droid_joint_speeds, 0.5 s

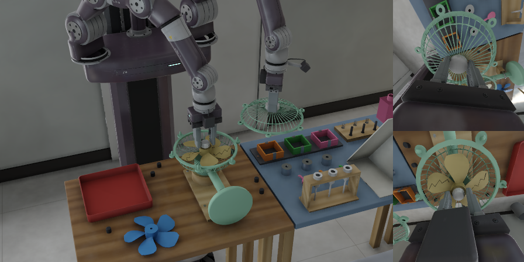R joints -40 36 42 66 0 36 38, 402 93 891, 0 -1 -100, 3 -100 1, 38. L joints 23 30 11 115 0 25 -143, 384 328 967, -1 -1 -100, 87 -49 0, 42. Torso joints 764. Base. Camera 1607 -294 1792, -79 24 -56, 30 95 -3

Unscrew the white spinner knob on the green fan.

[-0.01, 0.02, -0.03, 0.00, -0.02, 0.01, 2.19, 0.60, 0.00, 0.00, 0.00, 0.00, 0.00, 0.00, 0.00, 0.66, 0.000, 0.000, 0.000, 0.000]
